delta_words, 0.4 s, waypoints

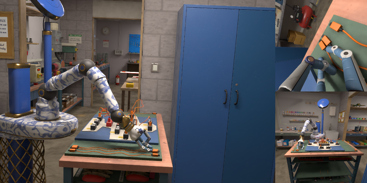R 99 519 1396, 77 64 -3, -64 77 4, 34, tips 0 28 103, 22 12 147, -20 11 147. Base. Camera 555, 1 15 99, 100 -4 0

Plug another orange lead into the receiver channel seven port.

R right 1 away 20 tipaway 1 close 5t500500500i492501498m500500500 B500500500
